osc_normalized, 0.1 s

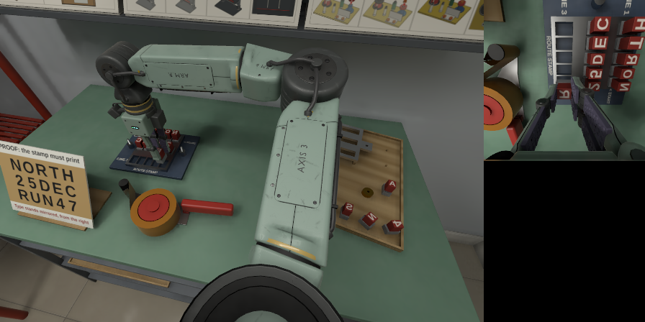R 602 334 880, 0 0 -100, 100 2 0, 21. Base. Head 12 49. Camera 232 16 1336, 64 14 -76, 21 -98 0

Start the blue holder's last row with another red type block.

[0.000, -0.002, -0.034, 0.000, 0.000, 0.000, 0.74, 0.000, 0.000, 0.000, 0.000, 0.000]
